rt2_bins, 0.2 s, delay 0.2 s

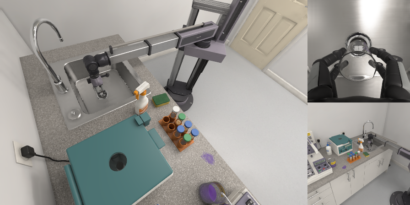R 707 -684 798, 0 0 -100, 72 70 0, 54, tips 19 -37 146, 18 33 146, -18 34 146, -18 -37 146. Camera 1258 -265 1622, -56 -2 -83, -20 97 11

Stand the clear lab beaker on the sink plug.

0 129 127 127 129 128 128 145 128 123 128 128 135 129 128 135 129 128 120 129
